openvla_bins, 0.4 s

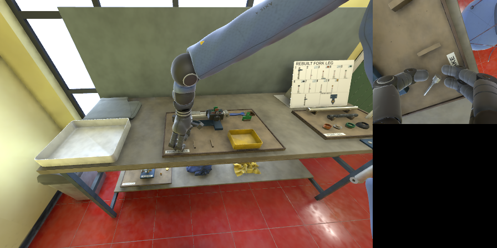R -17 91 628, -3 74 67, -43 60 -68, 30, tips 0 -25 159, 15 23 160, -15 32 160. Base. Camera 485, 0 -77 -64

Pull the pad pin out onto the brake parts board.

133 107 113 119 140 137 48 128 128 128 128 128 128 128 125 128 128 128 128
